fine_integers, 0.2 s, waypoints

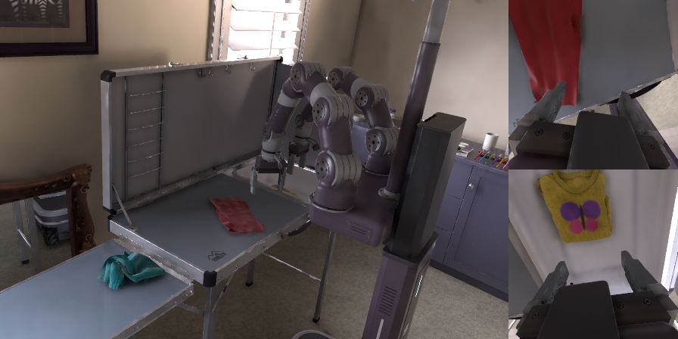R 467 -350 859, 4 -2 -100, -1 -100 2, 94. L 387 13 898, 0 0 -100, -63 -77 0, 94. Base. Camera -382 1312 1580, 50 -78 -37, -81 -57 11
46669,-34965,85949,31171,-151,636,9390,38703,1287,89832,29548,-10562,-58,9386,0,0,0

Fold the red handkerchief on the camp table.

44976,-33410,86457,31373,-146,-31,9390,38715,1287,89834,29532,-10556,-31,9385,1,9,2
